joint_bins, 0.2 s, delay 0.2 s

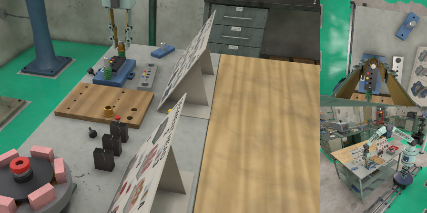R joints 25 55 77 0 48 -25, 883 -393 965, 0 0 -100, 1 -100 0, 41. Torso joints 225. Base. Camera -358 -855 1515, 81 18 -56, 23 -97 2

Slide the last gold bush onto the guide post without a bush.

129 121 129 128 133 127 60 128 128 128 128
